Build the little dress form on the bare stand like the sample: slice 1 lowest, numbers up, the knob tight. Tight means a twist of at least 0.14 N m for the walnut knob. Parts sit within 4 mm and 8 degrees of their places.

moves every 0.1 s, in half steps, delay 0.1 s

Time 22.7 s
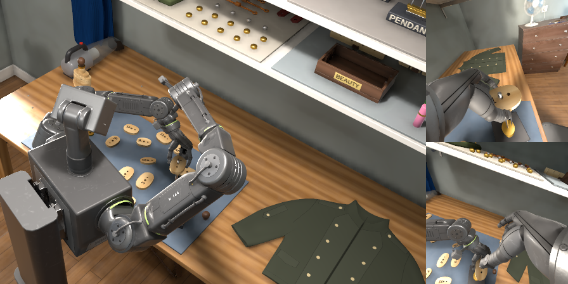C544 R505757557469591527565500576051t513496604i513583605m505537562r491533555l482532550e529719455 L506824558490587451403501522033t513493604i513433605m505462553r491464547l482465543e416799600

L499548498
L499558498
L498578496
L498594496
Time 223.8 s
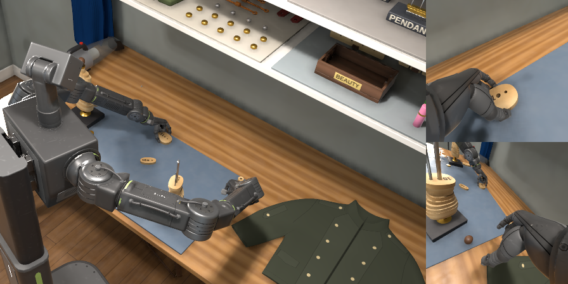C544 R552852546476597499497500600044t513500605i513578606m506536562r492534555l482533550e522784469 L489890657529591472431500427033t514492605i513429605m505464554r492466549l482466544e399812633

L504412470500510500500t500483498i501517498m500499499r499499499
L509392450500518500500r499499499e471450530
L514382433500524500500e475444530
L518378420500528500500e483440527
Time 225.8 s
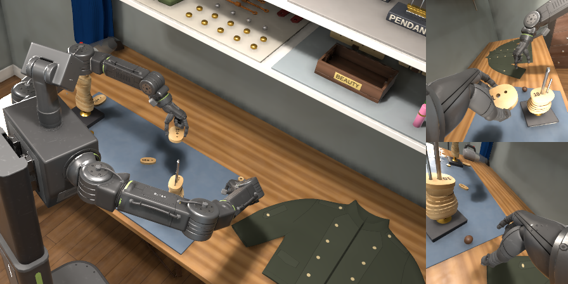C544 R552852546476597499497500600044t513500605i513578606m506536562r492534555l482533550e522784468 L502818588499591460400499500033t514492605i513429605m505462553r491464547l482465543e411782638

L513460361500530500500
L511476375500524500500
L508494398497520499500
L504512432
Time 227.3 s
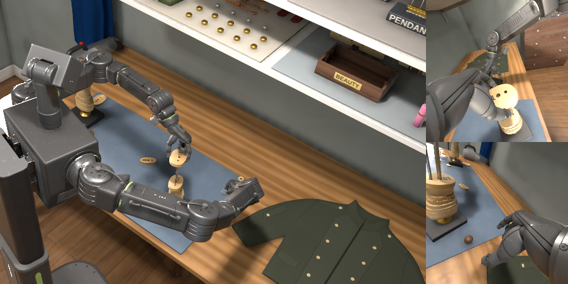C544 R552852546476597499497500600044t513500605i513578606m506536562r492534555l482533550e522784468 L505816557491591460402500522033t514492605i513429605m505462553r491464547l482465543e428781628

hold
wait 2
L496500500503500501500
L496504500504500500500
L495506498
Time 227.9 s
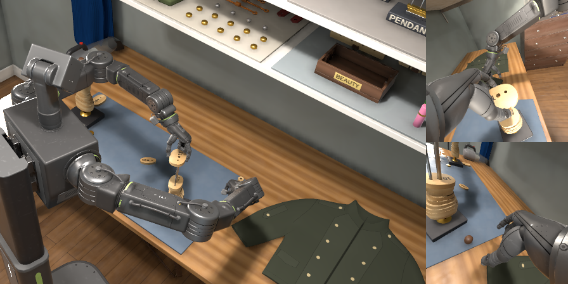C544 R552852546476597499497500600044t513500605i513578606m506536562r492534555l482533550e522784468 L505816558491591460402500522033t514492605i513429605m505462553r491464547l482465543e428781628

L495510498504500500500
L495512498
L496514500
L497514499t500482498
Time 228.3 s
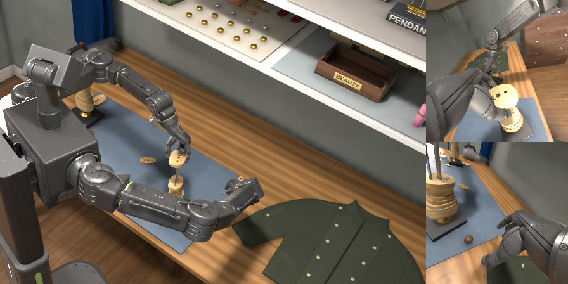C544 R552852546476597499497500600044t513500605i513578606m506536562r492534555l482533550e522784468 L505817558491592462402499522033t514492605i513429605m505462553r491464547l482465543e428781628

L498514501
L498514501
L496514500
L496512500
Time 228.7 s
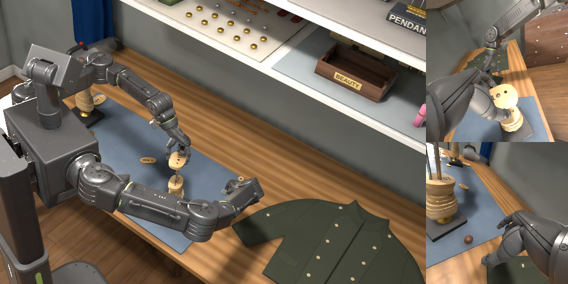C544 R552852546476597499497500600044t513500605i513578606m506536562r492534555l482533550e522784468 L505819558490592462402499522033t513492605i513429605m505462553r491464547l482465543e428782628

hold
hold
hold
hold
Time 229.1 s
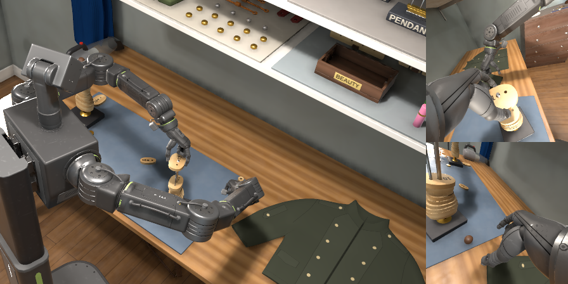C544 R552852546476597499497500600044t513500605i513578606m506536562r492534555l482533550e522784468 L504821558491592462402499522033t513492605i513429605m505462553r491464547l482465543e428783628

L497506499497500499500
L497516499496500500500
L497528499
L497534499
L496538500
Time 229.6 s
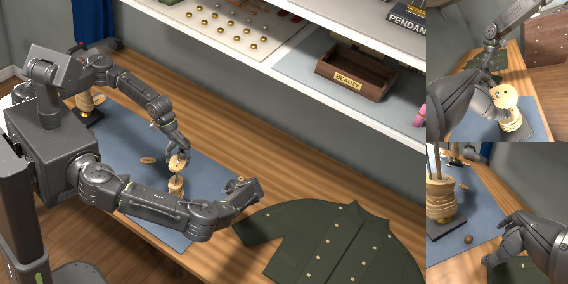C544 R552852546476597499497500600044t513500605i513578606m506536562r492534555l482533550e522784468 L505823557490592461402499522033t513492605i513429605m505462553r491464547l482465543e428785628

L496540500
L496546500
L496554500
L497560499
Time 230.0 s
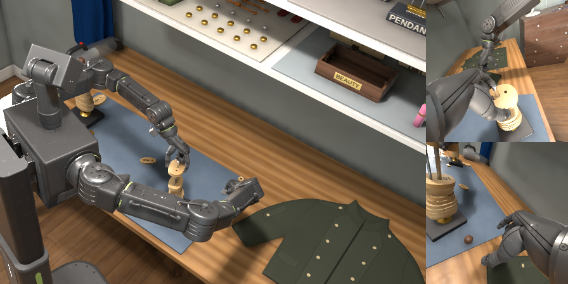C544 R552852546476597499497500600044t513500605i513578606m506536562r492534555l482533550e522784468 L504829557490591461402499522033t513492605i513429605m505462553r491464547l482465543e427788628

L497566499e500534491
L497562499e499526494
L496554500
L496538500
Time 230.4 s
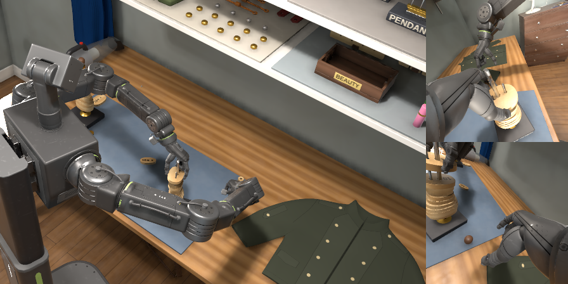C544 R552852546476597499497500600044t513500605i513578606m506536562r492534555l482533550e522784468 L505839557490591461402499522033t513492605i513429605m505462553r491464547l482465543e427794627

L496526500t501487499i501513499
L497516499t500496500i500505500
Lt500501500i500499500
Lt500501500i500499500
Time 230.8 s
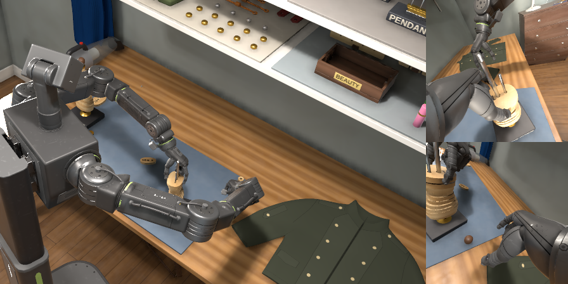C544 R552852546476597499497500600044t513500605i513578606m506536562r492534555l482533550e522784468 L504845557490591461402499522034t513493605i513429605m505462553r491464547l482465543e427796626

Lt500501500i500498500
Lt500502500i500498500
Lt500506500i500495500m500500501r500501501l500500501
Lt500505500m500501505l500500502
Lm500502506r500502505l500502504
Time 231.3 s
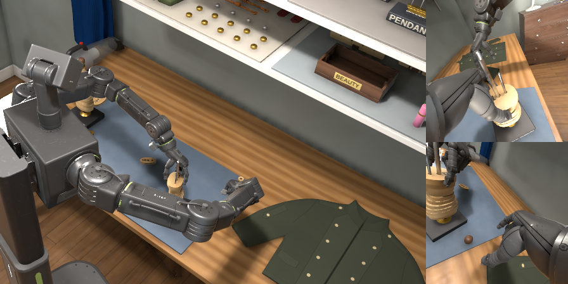C544 R552852546476597499497500600044t513500605i513578606m506536562r492534555l482533550e522784468 L505845557490591461402499522040t513496605i513425605m505462553r491464547l482465543e427796626

Lm500501506r500501504l500501502
Lm500500505l501501504
Lr500500502l501501503
hold
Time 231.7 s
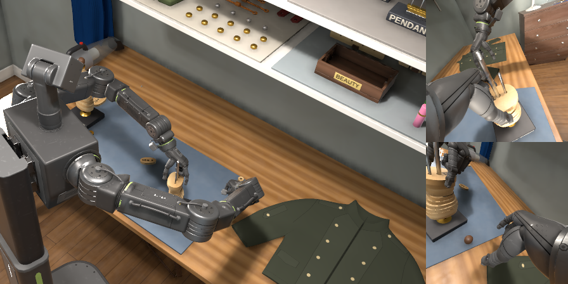C544 R552852546476597499497500600044t513500605i513578606m506536562r492534555l482533550e522784468 L505845557490591461402499522044t513500605i513422605m505464560r492466551l482466547e427796626

Lr500500502
Lt499499500m500500501r500500502l500500501
hold
Lr500500502
L496498502t500503500i500497500
L499490514t500504500i500496500
L498480530
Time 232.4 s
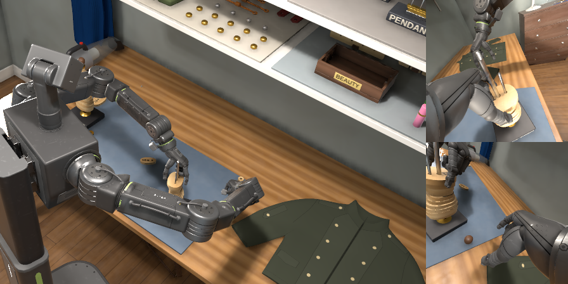C544 R552852546476597499497500600044t513500605i513578606m506536562r492534555l482533550e522784468 L505845557490591461402499522044t512500605i513421605m505464562r492466555l482467550e427796626

L487470555500502500500
L468466575500504500500
L433468587502508499500
L404476587504512498500
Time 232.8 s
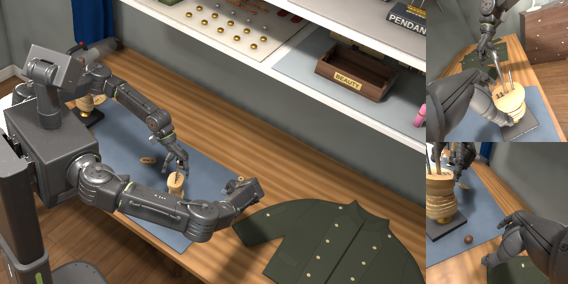C544 R552852545476597499497500600044t513500605i513578606m506536562r492534555l482533550e522784468 L504842564490591461403499523049t512503605i513418605m505464562r492466556l482467550e423794629

L380484584506516499500e384484559
L369490576506520499500e372484554
L361494571506522499500e369482544
L359496568506524499500
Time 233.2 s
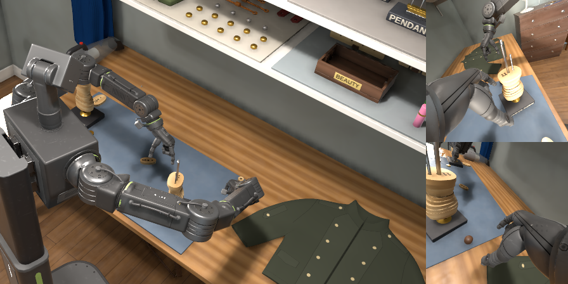C544 R552852546476597499497500600044t513500605i513578606m506536562r492534555l482533550e522784468 L488839578489593464404500529049t512503605i513418605m505464562r492466556l482467550e406792639

L357498567506524499500
L356500565506524499500
L356502565506524499500
L356504563506524499500
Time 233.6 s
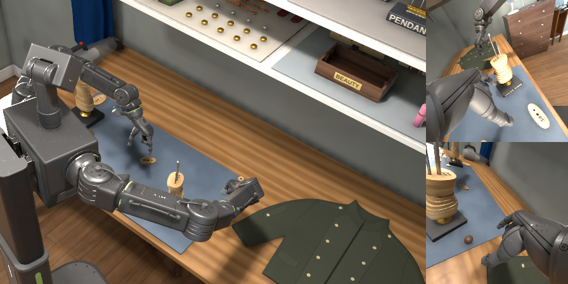C544 R552852546476597499497500600044t513500605i513578606m506536562r492534555l482533550e522784468 L467838589487594469408500540049t512503605i513418605m505464562r492466556l482467550e384789644

L356504563506524499500
L356506563506522499500
L356508563505522497500
L356510563505520497500
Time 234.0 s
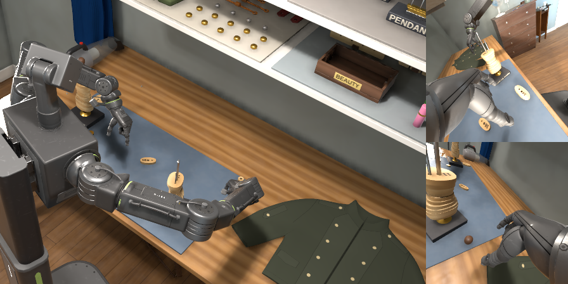C544 R551852546476597499497500600044t513500605i513578606m506536562r492534555l482533550e522784468 L445839599485595474414500551049t512503605i513418605m505464562r492466556l482467550e362787642

L357514564504516498500
L357518564
L360524565501506502500
L360530565
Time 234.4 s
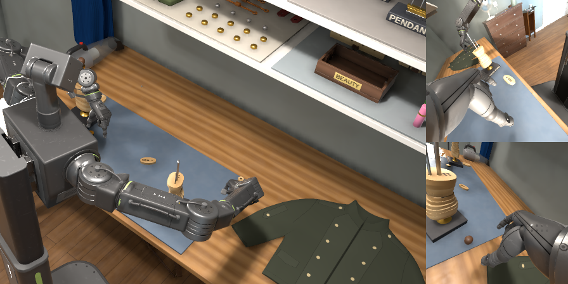C544 R551852546476597499497500600044t513500605i513578606m506536562r492534555l482533550e522784468 L424841609485596477419501558049t512503605i513418605m505464562r492466556l482467550e341781634

L363540566e428468444
L367550566501502502500e442476452
L378568565e465490469
L390584562
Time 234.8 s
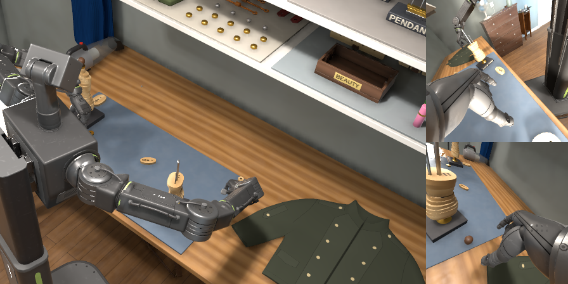C544 R551852546476597499497500600044t513500605i513578606m506536562r492534555l482533550e522785468 L403847620484596478419501559049t512503605i513418605m505464562r492466556l482467550e329775625

L404600557
L417610552
L436608542
L453600530
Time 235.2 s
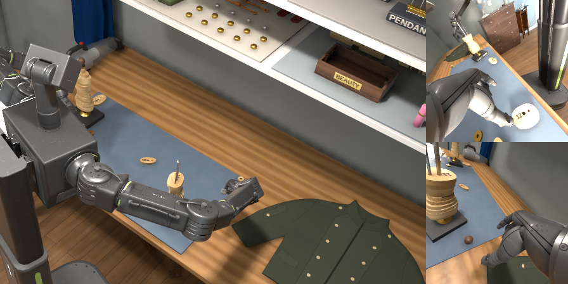C544 R551852546476597499497500600044t513500605i513578606m506536562r492534555l482533550e522785469 L388861629485596477419501559049t512503605i513418605m505464562r492466556l482467550e327776624

L475582516
L490562503
L500538496
hold
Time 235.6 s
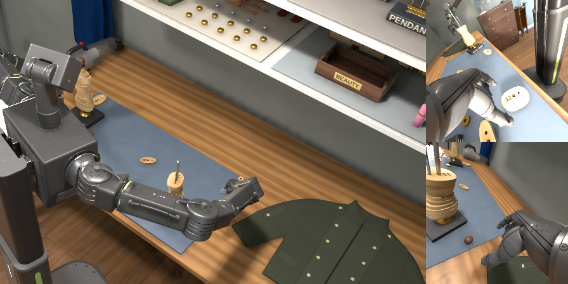C544 R551852546476597499497500600044t513500605i513578606m506536562r492534555l482533550e522784468 L383875633484596477420501559049t512503605i513418605m505464562r492466556l482467550e332780628

hold
hold
L499500498
hold
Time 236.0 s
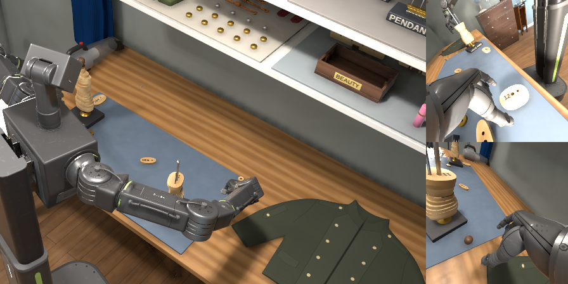C544 R551852546476597499497500600044t513500605i513578606m506536562r492534555l482533550e522784468 L383877633484596478420500560049t512503605i513418605m505464562r492466556l482467550e334781629

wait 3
L501498497
hold
L501500497
L501500497
hold
hold
L498504492
L498512483
